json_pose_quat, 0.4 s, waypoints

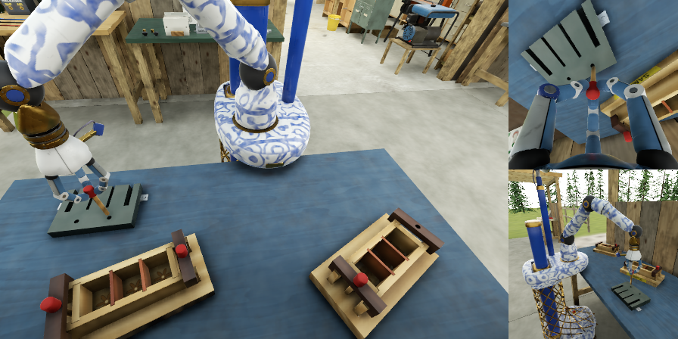R 334 -439 141, 1 0 -100, 86 50 0, 15, tips 0 -16 145, 13 7 144, -14 8 145. Base. Camera 721 -135 570, -68 15 -72, 17 99 4
{"arm": {"position": [0.334, -0.439, 0.141], "rotation": [0.003, 0.499, 0.867, 0.001], "gripper": 0.015, "thumb": [0.000, -0.016, 0.145], "index": [0.013, 0.007, 0.144], "middle": [-0.014, 0.008, 0.145]}, "base": [0.000, 0.000, 0.000]}

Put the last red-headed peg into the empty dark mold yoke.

{"arm": {"position": [0.351, -0.371, 0.210], "rotation": [0.003, 0.498, 0.867, 0.003], "gripper": 0.000, "thumb": [0.000, -0.005, 0.139], "index": [-0.002, -0.002, 0.135], "middle": [0.002, -0.001, 0.135]}}
